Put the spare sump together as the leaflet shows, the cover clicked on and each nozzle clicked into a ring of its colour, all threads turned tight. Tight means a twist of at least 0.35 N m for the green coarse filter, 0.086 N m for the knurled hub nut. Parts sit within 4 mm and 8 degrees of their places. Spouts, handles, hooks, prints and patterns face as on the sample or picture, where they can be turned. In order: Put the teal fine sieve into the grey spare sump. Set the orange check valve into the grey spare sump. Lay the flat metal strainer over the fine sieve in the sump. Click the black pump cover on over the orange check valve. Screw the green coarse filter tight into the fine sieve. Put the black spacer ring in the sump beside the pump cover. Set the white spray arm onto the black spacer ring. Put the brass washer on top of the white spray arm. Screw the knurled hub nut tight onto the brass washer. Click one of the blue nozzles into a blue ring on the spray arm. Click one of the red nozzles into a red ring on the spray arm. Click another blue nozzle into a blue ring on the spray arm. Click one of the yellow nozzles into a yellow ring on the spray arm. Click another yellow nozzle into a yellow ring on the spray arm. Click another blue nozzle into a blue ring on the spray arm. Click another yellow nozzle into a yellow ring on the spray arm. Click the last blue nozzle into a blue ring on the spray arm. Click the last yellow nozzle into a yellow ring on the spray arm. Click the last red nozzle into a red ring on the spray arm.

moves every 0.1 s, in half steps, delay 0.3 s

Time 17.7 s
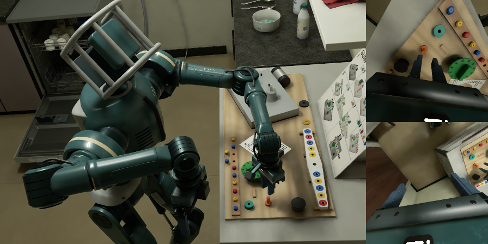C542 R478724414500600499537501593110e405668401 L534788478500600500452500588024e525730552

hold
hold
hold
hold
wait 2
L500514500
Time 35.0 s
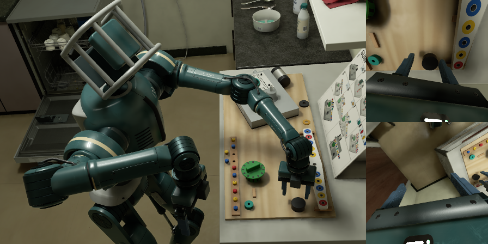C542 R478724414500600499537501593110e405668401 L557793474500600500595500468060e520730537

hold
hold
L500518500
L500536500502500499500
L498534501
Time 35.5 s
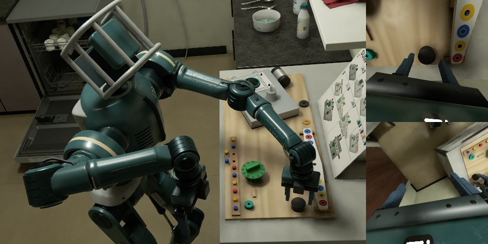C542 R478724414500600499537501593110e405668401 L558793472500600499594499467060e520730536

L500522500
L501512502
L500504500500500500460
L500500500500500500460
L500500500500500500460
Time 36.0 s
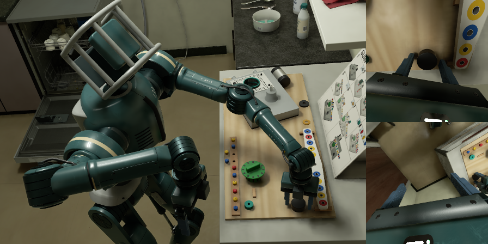C542 R478724414500600499537501593110e405668401 L558800472501600500594499467060e519733535

L500500500500500500460
L500500500500500500490
L500500500500500500490
L500500500500500500490
L500494500
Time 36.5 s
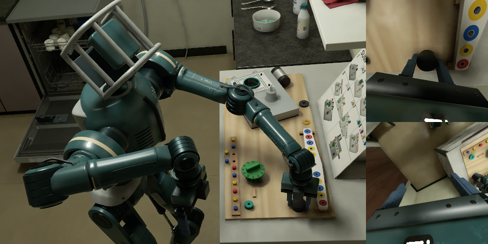C542 R478724414500600499537501593110e405668401 L558800472501600500594499467045e519733535

L498484504
L495466531
L491454563
L486462594
L482476613e525480634
L478486622
L477488623
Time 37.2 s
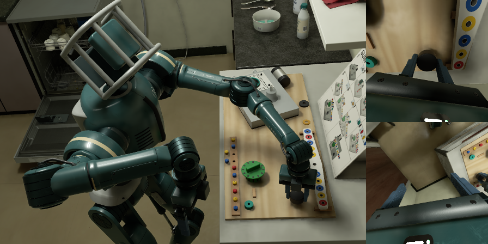C542 R478724414500600499537501593110e405668401 L557793481502600500594498467045e525729552

L478488622
L479488623
L479488623
L481488622
L481488622
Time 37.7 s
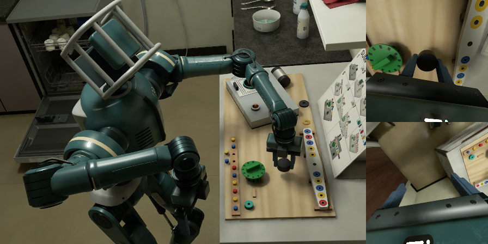C542 R478724414500600499537501593110e405668401 L551789513502600499594498467045e524726587

L478490622
L478488622
L480488620
L480488620
L478488619
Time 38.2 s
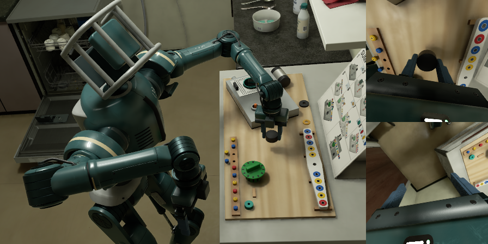C542 R478724414500600499537501593110e405668401 L545785547501600500594498467045e509723616

L478490619
L480494612
L486508585500500500500
L492520552
L495516525
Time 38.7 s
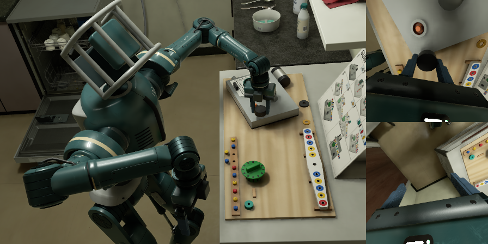C542 R478724414500600499537501593110e405668401 L540782579501600500594499467045e486719635

L499506508
hold
hold
L500506500
L500512500
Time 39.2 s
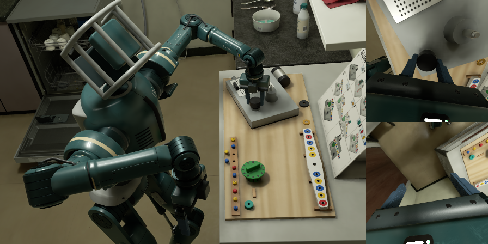C542 R478724414500600499537501593110e405668401 L538785590501600500594499467045e481718638

L500512500
L500512500
L500516500
L499520498
L500522500
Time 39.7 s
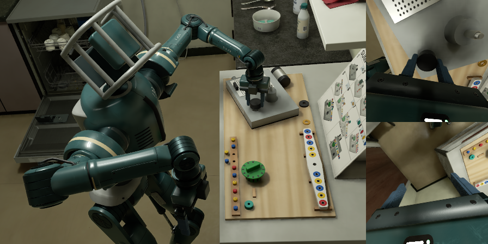C542 R478724414500600499537501593110e405668401 L538788590502600500594498467045e481719638

L500530500
hold
L500530500
L500530500498500501500
hold
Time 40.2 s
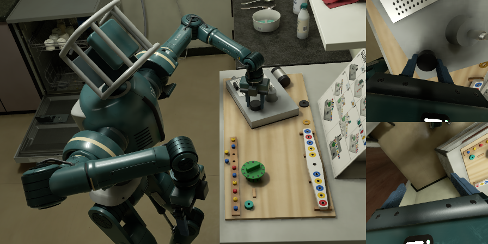C542 R477724414500600499537501593110e405668401 L538789589501600500594499467045e482719637

hold
L500520500
L500510500
L500506500
L500502500500500500510
L500500500
hold
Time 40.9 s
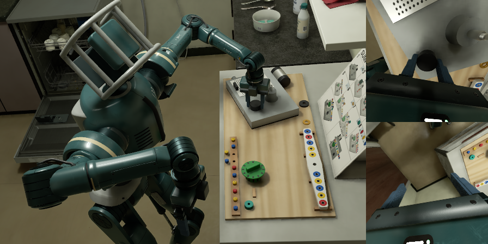C542 R478724414500600499537501593110e405668401 L538789589501600500594499467045e482719637

hold
L500496500
L500480500
L500462494498502501470
L495458470500508500500
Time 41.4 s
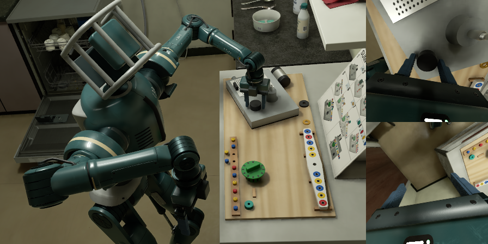C542 R478724414500600499537501593110e405668401 L538789589501600500594499467055e482719637

L492466438500514500500
L486484407500524500500
L483498385500532500500e573506459
L482508378500536500500e584504444
L482508378500538500500
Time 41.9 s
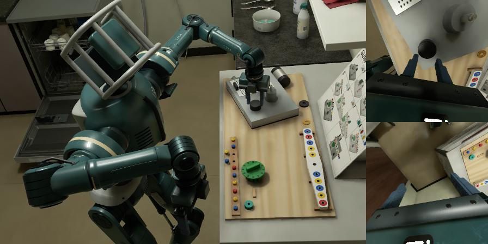C542 R478724414500600499537501593110e405668401 L537780580501600500591499460033e487719634

L481508377500540500500
L481508377498540501500
L482508378498540501500
L482508378500540500500e567506397
L481508379499536498500
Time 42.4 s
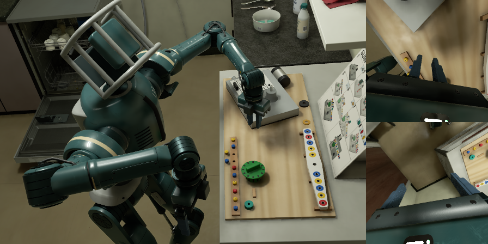C542 R478724414500600499537501593110e405668401 L532782547501600500571499430025e510722615

L482506384499532498500
L484504405498524501500
L489504433498516501500
L495502467
L498500491499502498500
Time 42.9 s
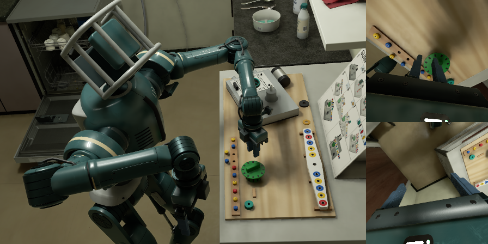C542 R478724414500600499537501593110e405668401 L527784514501600500544500410025e524724587

L500500500
hold
L500504500
L500518500
L498534501
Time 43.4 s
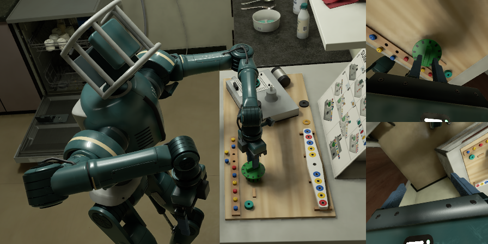C542 R478724414500600499537501593110e405668401 L526784508501600499540499408025e525725583

L498532501
L500522500
L500512500
L501506502500502500475
hold
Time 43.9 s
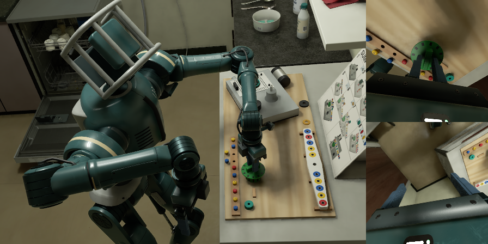C542 R478724414500600499537501593110e405668401 L525790508501600499540499408025e525728583

L500500500
hold
L500496500
L500484500
L501468504500498500500
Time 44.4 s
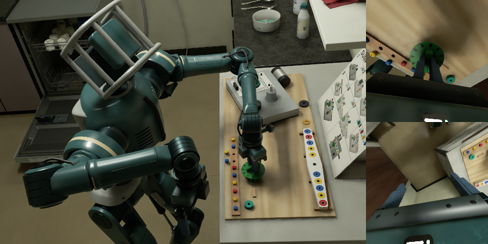C542 R478724414500600499537501593110e405668401 L526791508501600499539499408012e525728583

L504446529500488500500
L507432557500476500500
L512442590501462502500e474468586
L513464613501448502500e456474609
L513480623500440500500
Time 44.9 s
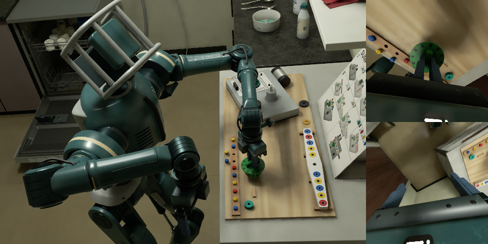C542 R478724414500600499537501593110e405668401 L526782512501600499545499411012e523723590

L513486626500436500500
L513490629501432502500
L515490627501428502500
L515490627501426502500
L513490626501426502500
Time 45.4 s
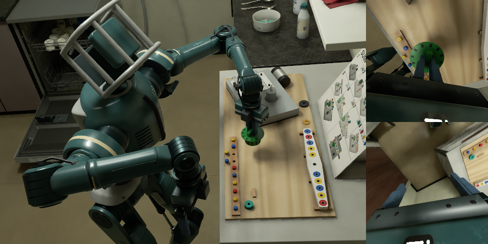C542 R478724414500600499537501593110e405668400 L530774544501600499584499445012e507719619

L515490627502426499500
L515490627502426499500
L513490626501426502500e423498537
L515488627501428502500e433502529
L516488626502432499500e442502521
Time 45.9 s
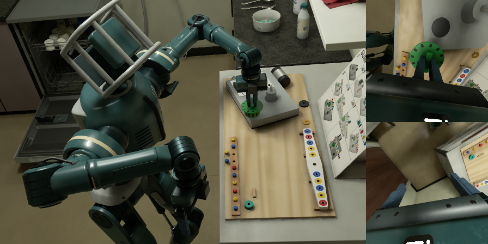C542 R478724414500600499537501593110e405668400 L533772579501600499599499513012e482717637

L515492624502436499500e451500516
L512500624501442502500e464500510
L514510617500448500500e474500507
L509528584502464499500
L505538546503482500500
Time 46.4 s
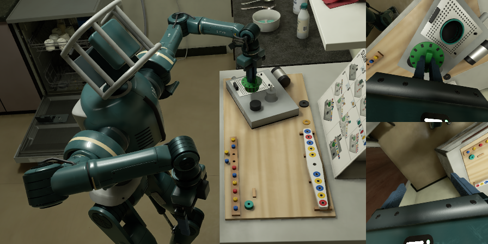C542 R478724414500600499537501593110e405668401 L537769614501600499571500570012e467717642

L503528519503494500500
hold
hold
hold
L499504498
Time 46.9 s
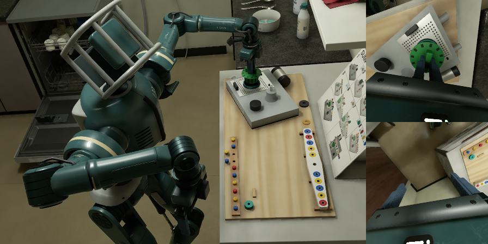C542 R478724414500600499537501593110e405668401 L539776630501600500553500585012e465717643

L497510500
L497514500
L500516500499500498500
L502522499
L500528500
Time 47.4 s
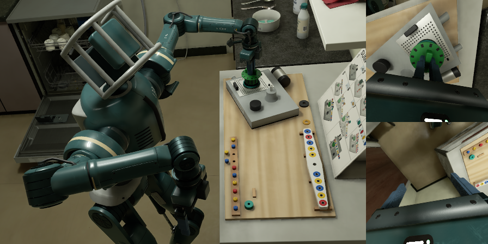C542 R478724414500600499537501593110e405668401 L539777630501600500553500585012e465717643

L500530500
L500530500
L500522500
L500512500
hold
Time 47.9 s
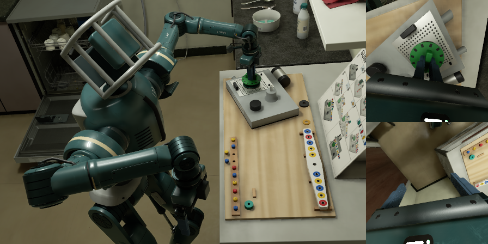C542 R478724414500600499537501593110e405668401 L539785630501600500553500585012e465717643

L500502500
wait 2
L500502500500526500500
L500502500500558500500
L500502500500588500500e501504502
L500502500500608500500
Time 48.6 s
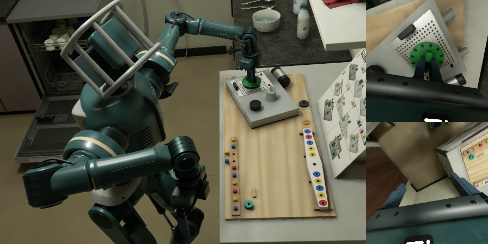C542 R478724414500600499537501593110e405668401 L539786630501600500555500584012e466716643

L500502500500618500500
L500502500500618500500
L500502500500618500500e501502502
L500502500500618500500
L500502500500618500500
